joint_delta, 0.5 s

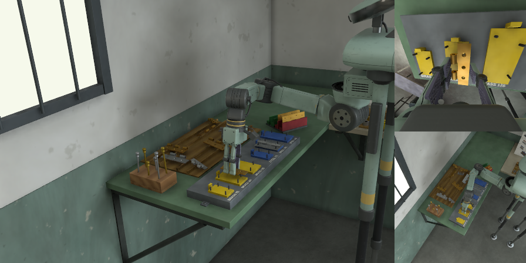R joints 11 94 -74 116 -82 92 -73, 515 356 73, 0 17 -98, 0 -98 -17, 39. Torso joints 618. Base. Camera -169 1510 768, 54 -75 -38, -83 -56 -6

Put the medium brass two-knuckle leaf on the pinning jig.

R501489487500492492497490 B500500500
